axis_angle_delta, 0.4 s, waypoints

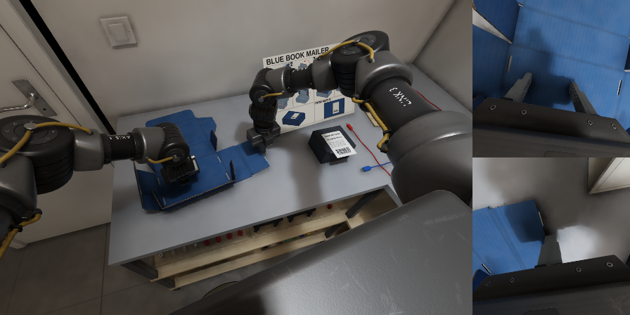R 565 -319 24, 1 -8 -100, 4 -100 8, 0. L 571 -4 18, 43 2 -90, 5 -100 0, 74. Base. Camera 116 -29 669, 56 -22 -80, -37 -93 0

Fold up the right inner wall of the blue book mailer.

right position: 0.0 3.2 4.0; rotation: 1.00 -0.01 -0.02 2.6
left position: 0.0 0.1 -1.2; rotation: 0.08 1.00 -0.02 0.8; gripper: 7.5
base: 0.0 0.0 0.0
